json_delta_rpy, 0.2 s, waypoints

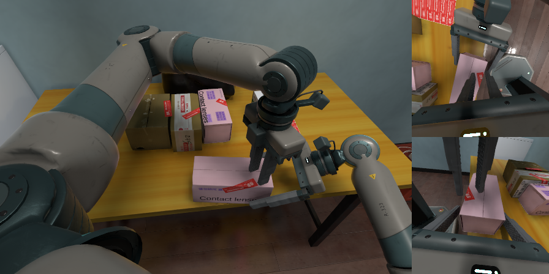R 467 166 40, -50 69 -53, 81 58 0, 122. L 441 148 126, 0 0 -100, -47 -88 0, 30. Camera 119 52 562, 55 44 -71, 62 -78 0

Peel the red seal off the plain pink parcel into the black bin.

{"right": {"position": {"x": 0.0, "y": 0.1, "z": 0.1}, "rotation": {"roll": 0.1, "pitch": 0.0, "yaw": 0.5}, "grip": 0.40}, "left": {"position": {"x": 0.2, "y": 0.1, "z": 0.1}, "rotation": {"roll": 0.0, "pitch": -0.1, "yaw": 0.4}}}
